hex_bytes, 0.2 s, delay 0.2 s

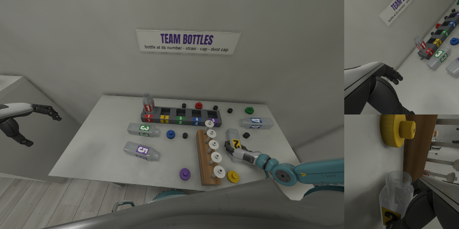R 334 588 251, 13 59 80, -99 0 16, 53, tips 15 11 124, 21 79 126, 4 79 125. L -428 329 198, 0 100 0, -26 0 -96, 85, tips 15 3 124, 21 -97 125, 4 -97 125. Base. Camera 622, 0 78 62, 100 0 0

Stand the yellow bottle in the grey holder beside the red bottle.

67C8266F47FD82983BA0D8008008007F67E17FC80C7E27FE8008008008008008001EA800800800800800800800800800800800800
